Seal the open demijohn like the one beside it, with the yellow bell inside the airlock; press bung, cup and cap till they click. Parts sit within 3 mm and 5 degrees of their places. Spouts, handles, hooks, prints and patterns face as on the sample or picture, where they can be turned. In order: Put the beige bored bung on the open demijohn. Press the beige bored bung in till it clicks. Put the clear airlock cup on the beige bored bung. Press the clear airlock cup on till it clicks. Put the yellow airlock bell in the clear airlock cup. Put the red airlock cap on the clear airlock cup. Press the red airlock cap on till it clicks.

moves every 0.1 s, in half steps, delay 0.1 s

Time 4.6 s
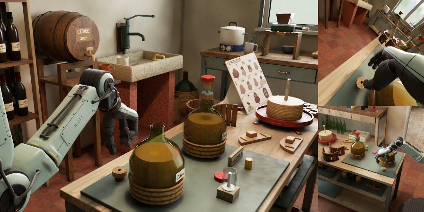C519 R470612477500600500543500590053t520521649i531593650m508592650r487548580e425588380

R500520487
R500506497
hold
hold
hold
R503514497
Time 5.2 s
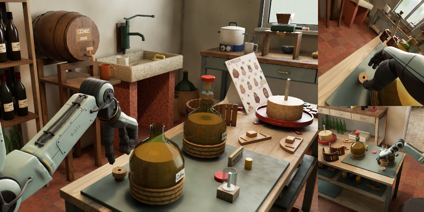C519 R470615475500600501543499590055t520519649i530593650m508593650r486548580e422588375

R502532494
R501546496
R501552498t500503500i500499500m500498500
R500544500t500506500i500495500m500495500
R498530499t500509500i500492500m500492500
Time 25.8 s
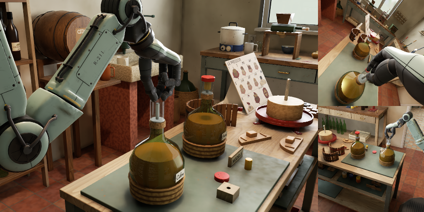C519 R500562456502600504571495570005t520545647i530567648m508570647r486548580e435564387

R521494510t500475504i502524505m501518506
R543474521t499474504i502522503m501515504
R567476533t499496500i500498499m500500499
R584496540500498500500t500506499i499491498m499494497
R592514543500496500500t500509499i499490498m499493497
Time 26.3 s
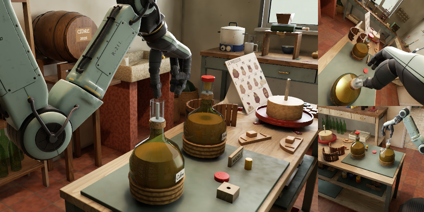C519 R509558460500600500571500570051t519521650i532592652m509589653r486548580e445561395

R593524545t500506499
R592528546501496498500m500498499
R593530545t500502499
R592532543503498497500
R590532542503496497500
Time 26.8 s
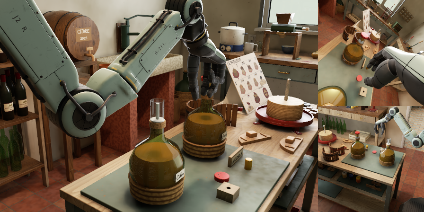C519 R534565473499600499569501573033t519530649i531582650m508582650r486548580e460554404

R590532542
R587532542503498497500
R581532540501498496500
R578530537501498496500
R572526535503498497500
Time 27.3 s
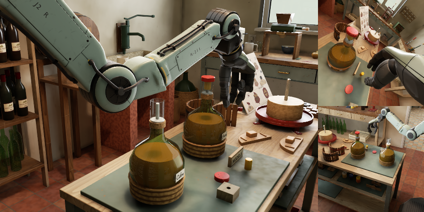C519 R558574484499600499566501575032t520531648i531582650m508582650r486548580e475543412

R565524531503498497500
R559522529
R547518524
R537514518501500498500
R521508510
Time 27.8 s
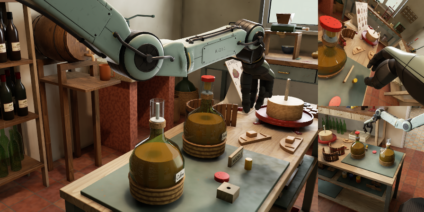C519 R575580493499600500565501576032t520531648i531582650m508582650r486548580e488528419

hold
hold
hold
R500506500e498508499
R502518501e500520500
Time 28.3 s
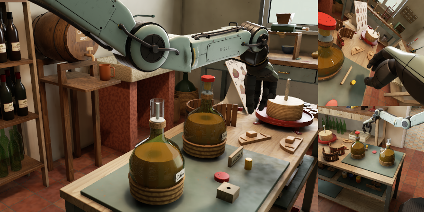C519 R578581494500600500565500576032t520531648i531582650m508582650r486548580e491524420

R502534501e500534500
R500544500e500542500
R500552500e498544499
R500552500e498544499
R500546500e498544499
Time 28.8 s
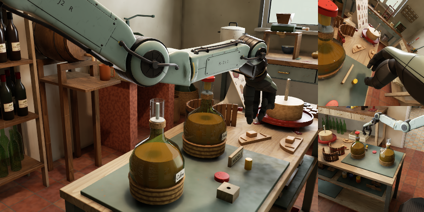C519 R578592494500600500565500576032t520531648i531582650m508582650r486548580e491533420

R500542500e498544499
R500542500e498544499
R500542500e498544499
R500544500e498544499
R500542500e498544499
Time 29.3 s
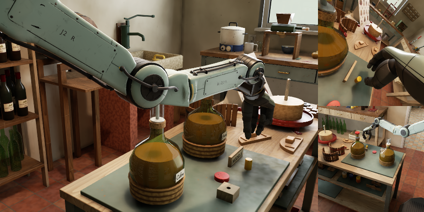C519 R578604494500600500565500576032t520531648i531582650m508582650r486548580e491546420

R500538500e498544499
R500532500e498544499
R500520500e497530497
hold
R500500500
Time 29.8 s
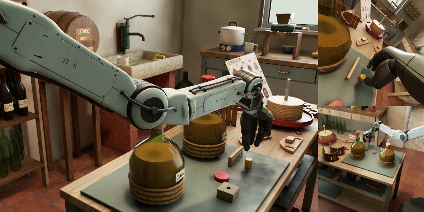C519 R578614494500600500565500576032t520531648i531582650m508582650r486548580e491557420

hold
hold
R500518500
R498534499
R498548499
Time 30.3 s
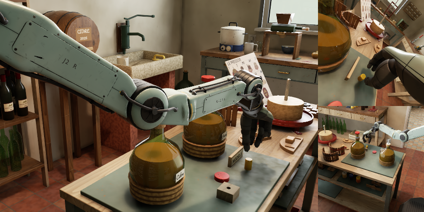C519 R578615494500600500565500576032t520531648i531582650m508582650r486548580e491557420

R500552500t500501500i500497499m500498500
R500544500t500504500i500493499m500495500
R498532499t500508500i500494500m500492500
R498516499t500510500i500496500m500495500
Rt500503500i500496500m500495500
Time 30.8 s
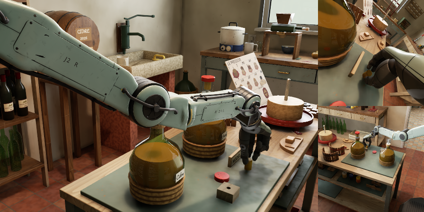C519 R578627494500600500565500576023t520534648i531576650m508577650r486548580e492555421

Rt500499500i500499500m500499500
Rt500502499i499498500m500497499r500500499
Rt500505498i499499499r500500496
Rt500506499i499497499m500497499
Ri500497499r500500496
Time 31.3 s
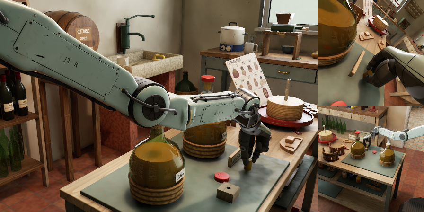C519 R578628494500600500565500576017t520538648i530574650m508574650r486549578e492556421

Rr500500497
Rr500500497
R500494500r500501497e500494500
R500482500e500482500
R500468500e500468500
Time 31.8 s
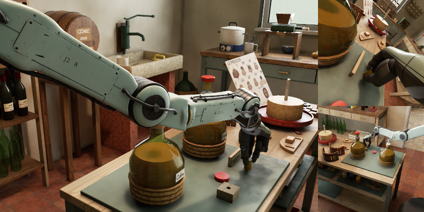C519 R578627494500600500565500576017t520538649i531574650m508574650r486549573e491555421

R500456500r500501498e498464499
R500450500e497466497
R498458499e498466499
R498464499e498462499
R500462500e500460500
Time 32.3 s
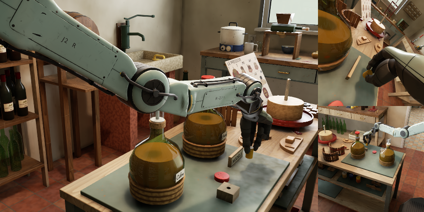C519 R578616494500600500565500576017t520538649i531574650m508574650r486550570e491546420

R500460500e500462500
R500462500e500462500
R500464500e500462500
R500464500e500462500
R500464500e500462500
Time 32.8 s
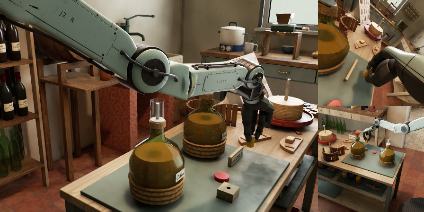C519 R578605494500600500565500576017t520538649i531574650m508574650r486550570e491535420

R500462500e500462500
R500462500e500462500
R499462502e500462500
R499464502e500462500
R500470500e500460500
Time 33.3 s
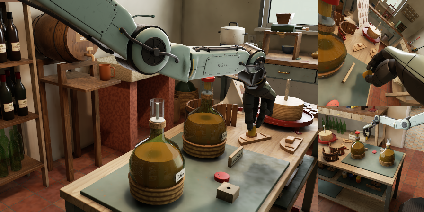C519 R578595494500600500565500576017t520538649i531574650m508574650r486550570e491525421

R500480500e502464501
Re500482500
R500500500
hold
hold
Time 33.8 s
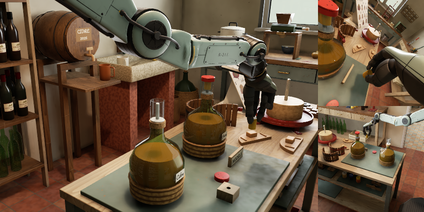C519 R578590494500600500565500576017t520538649i531574650m508574650r486550570e492518421

hold
R487490494
R473480488
R463476482
R458470478
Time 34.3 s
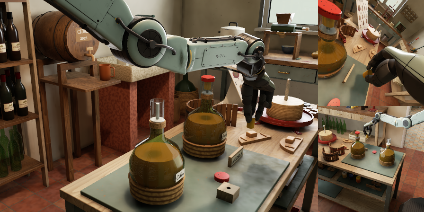C519 R575588493500600500565500576017t520538649i531574650m508574650r486550570e488524419

R454470477
R450466476
R442462472
R436456470
R428452468
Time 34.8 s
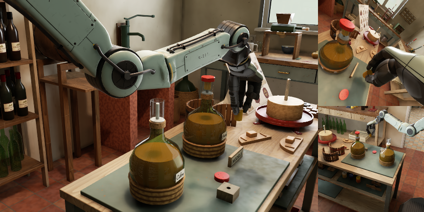C519 R562579486501600501565499576017t520538649i531574650m508574650r486550570e476538412

R422450465
R419450463
R419450460
R417452459
R416452460
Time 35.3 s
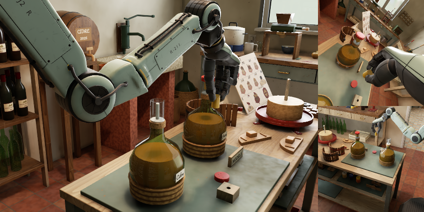C519 R541565476501600501565499576017t520538649i531574650m508574650r486550570e463548404

R416454460
R414456459
R414460459
R414466459
R416478460
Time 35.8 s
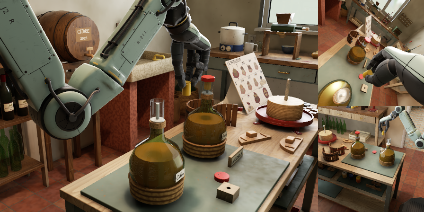C519 R517553464501600501565499576017t520538649i531574650m508574650r486550570e451554398

R426490464
R445504475
R468512486
R487510494
hold
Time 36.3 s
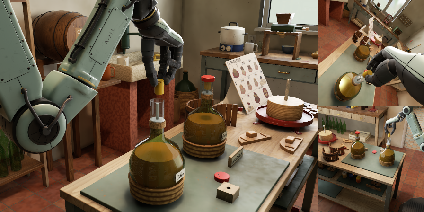C519 R500551456501600501565499576017t520538649i531574650m508574650r486550570e441558391

hold
hold
Rt501506498i500499500
hold
hold
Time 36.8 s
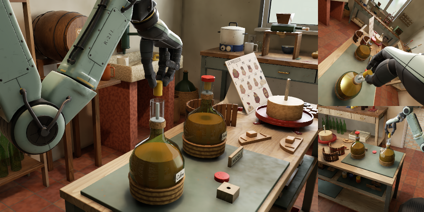C519 R500551456500600500565500576017t520538649i531574650m508574650r486550570e441558391

hold
hold
R499510502
R499522502
R500528500
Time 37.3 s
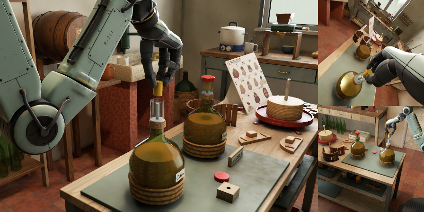C519 R500552456500600500565500576016t520539648i531574650m508574650r486550570e440558391

R500528500
R500528500
R500526500t500503500
R498516499t500501500i500499500m500499500
R500508500t500500499i500501500m500501500
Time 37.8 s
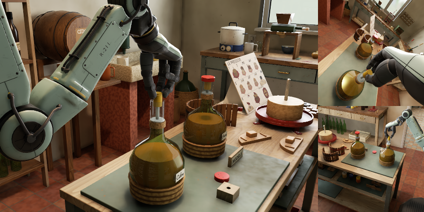C519 R500560456500600500565500576017t520539648i531574650m508574650r486550570e436559387

Rt500500499
Rt500499500i500502500m500501500
Rm500501500
Rt500497500i500503500m500504500
Rt500493500i500506500m500509500r500499503
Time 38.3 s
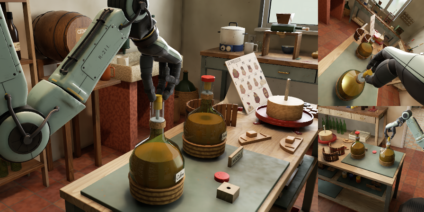C519 R500561456500600500565500576020t520537648i531576650m508575650r486550570e435559386

Rt500490501i500509500m500510500r500499506
R500496500t500488501i500511500m500510500r500499507
R500494500t500488500i500511500m500510500r500499506
R500492500t500491500i500509500m500508500
R500492500
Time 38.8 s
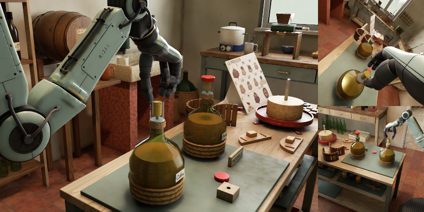C519 R500560456500600500565500576047t520523649i531589650m508589650r486549577e435559387

R500492500r500500501
R500492500
hold
hold
hold
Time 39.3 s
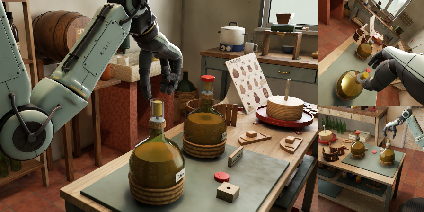C519 R500558456500600500565500576057t520518649i531594650m508594650r486548579e436559388

hold
hold
hold
hold
hold
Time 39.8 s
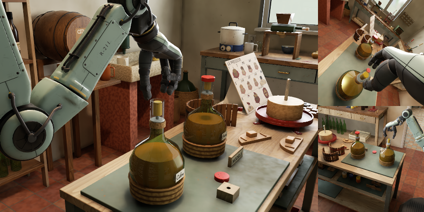C519 R500559456500600500565500576057t520518649i531594650m508594650r486548579e436559387

hold
hold
hold
R512492505
R529484512
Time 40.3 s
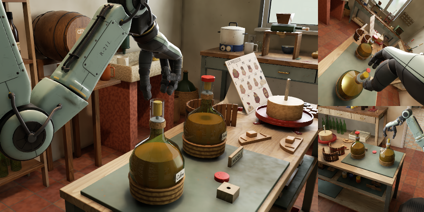C519 R500559456500600500565500576057t520518649i531594650m508594650r486548579e436559387

R553482521500498500500
R570486528
R584502531500498500500
R587522534501498498500
R582542533501498498500
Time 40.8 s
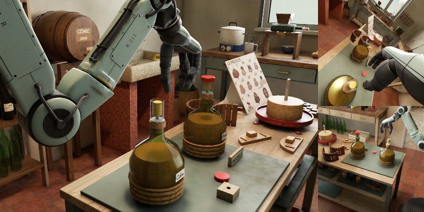C519 R515556462499600500564501577057t520518649i531594650m508594650r486548579e449555396

R573560528501498498500
R563574525501496498500
R557584522
R550588519503498497500
R543590518503496497500
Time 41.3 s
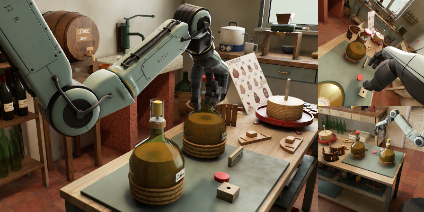C519 R535573470499600499562501579057t520518649i531594650m508594650r486548579e457552399

R538594517
R537596513500498497500
R534598513
R531596513503498497500
R526592509
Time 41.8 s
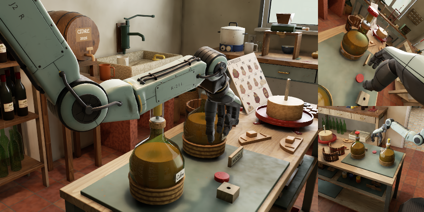C519 R547599474499600499559501580057t520518649i531594650m508594650r486548579e461549401

R522582508501498498500
R515562507
R510542503
R503522503
R500506500
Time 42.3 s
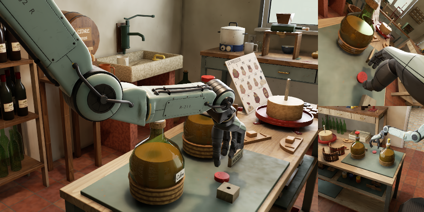C519 R552618477499600500558501581057t520518649i531594650m508594650r486548579e468546404

hold
hold
hold
R500516500
R500534500
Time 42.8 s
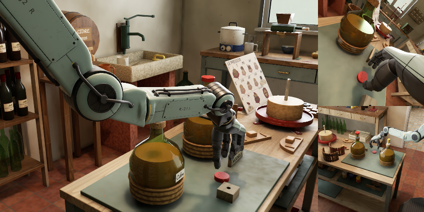C519 R552619476500600500558500581057t520518649i531594650m508594650r486548579e468546404

R500548500
R500552500t500503500i499498500m500497500
R500544500t500506500i499494500m500494500
R500530500t500509500i500491500m500491500
R498514499t500511500i500490500m500490500
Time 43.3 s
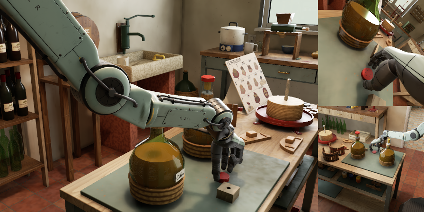C519 R553631477500600500558500581052t520520649i531592650m508591650r486548579e471543406

Rt500510500i500494500m500494500
R500500500t500502499i500498499m500498499
Rt500507498i499496499m500496498r500500498
Rt501513496i499493498m499493497r500500496
Rt501516497m499493498
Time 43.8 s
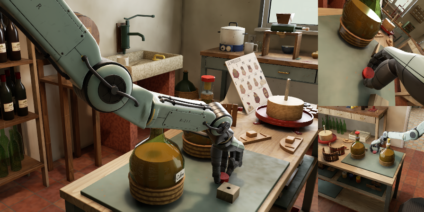C519 R552633476500600500558500581041t520525649i531586650m508585650r486548579e472542406

Rt501516497i499492499m500492498r500500496
Rr500500497
R500496500r500500497
R498482499i499492498r500501497
R498464499
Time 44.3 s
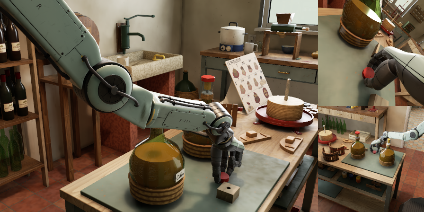C519 R552633477500600500558500581040t520526649i531585650m508585650r487549573e472542406

R495444496500498500500r500501497
R494430492500496500500
R489422485500496500500r500501497
R484416479500494500500
R479412472499492502500
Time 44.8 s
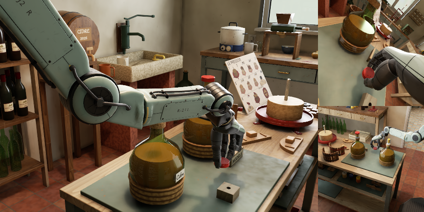C519 R551616475501600501556499583040t519526649i531585650m508585650r486550569e465547402

R478406471499492502500
R478402471499492502500
R478402471500490503500
R476402472500488503500
R473402470499488502500
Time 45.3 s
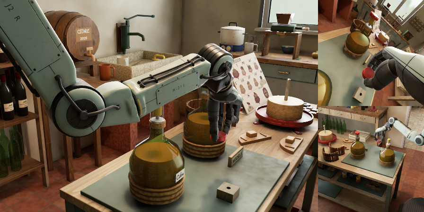C519 R545590467501600501550499587040t519526649i531585650m508585650r486551568e460551396

R468404470499490502500
R458408472497490503500
R445414475497488503500
R433424477500488503500
R420440483500490503500
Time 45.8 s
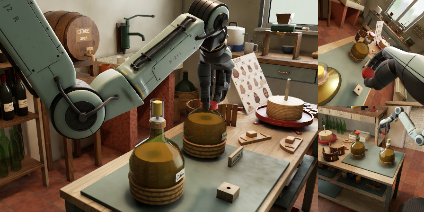C519 R534564459501600500540499591040t519526649i531585650m508585650r486551568e460551395

R408460488499492502500
R400480494497492503500
R403498500499492504500
R419510502500494503500
R441514505499496502500
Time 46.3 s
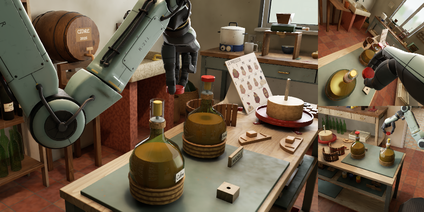C519 R509555456501600500533499594040t519526649i531585650m508585650r486551568e450556392

R463510503
hold
hold
hold
hold
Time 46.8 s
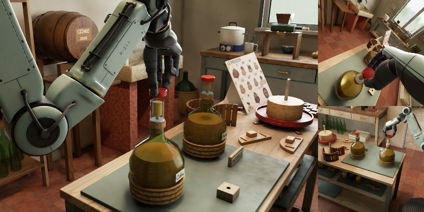C519 R500557456501600500532500595040t519526649i531585650m508585650r486551568e443557390

hold
hold
hold
R499506502
R499510502
R499514502
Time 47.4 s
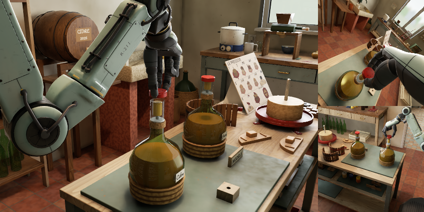C519 R500558456500600500532500595040t519526649i531585650m508585650r486551568e443558390

R499518502
R498520499
R500518500
R500512500t502516497r500501500
hold
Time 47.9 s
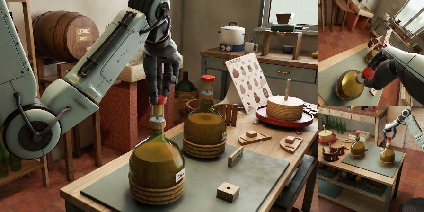C519 R500562456500600500532500595040t519526649i531585650m508585650r486551568e440558388

hold
hold
R500502500t501508499i500496499m500496499
R500504500t499500500i500499500m500499500
R500504500t500499500i500501500m500501500
R500504500
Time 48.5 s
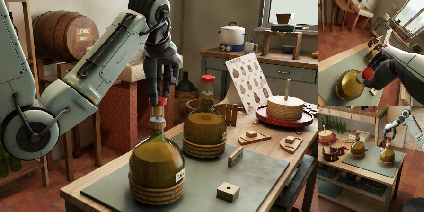C519 R500563456500600500532500595042t519524649i531585650m508585650r486551568e440559387

R500504500t501500500i500501500m500501500
Rt500499500i500502500m500502500
Rt500496500i500505500m500506500r500500501
Rt500495500r500498505
R500488500t500498500r500499506
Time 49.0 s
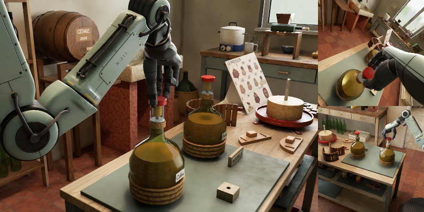C519 R500564456500600500532500595049t519522649i531590650m508590650r486551568e440559387

R500476500r500499506
R498474499r500499506
R497478495m500499500r500499505
R492484478r500499504
R487492463
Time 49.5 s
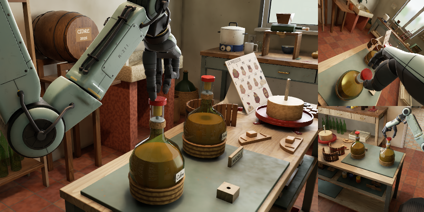C519 R500558455500600500532500595052t519521649i531591650m508592650r487549578e442558389

R485500461
R487506468
R491514482
R498522493
R502524501
